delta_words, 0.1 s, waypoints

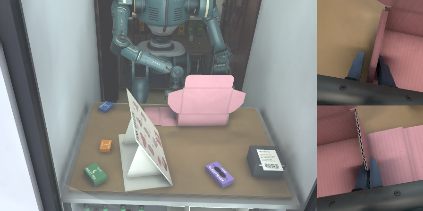R 125 938 1280, 3 87 -49, -100 -1 -9, 3. L 366 922 1303, 16 90 -41, -99 15 -7, 26. Base. Camera 1769, 2 57 82, 100 -4 0

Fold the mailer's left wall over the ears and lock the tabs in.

R left 3 down 23 away 1 tipnear 1 ccw 1 close 3 L right 13 down 8 near 1 tipnear 2 tipright 1 close 2 B500500500
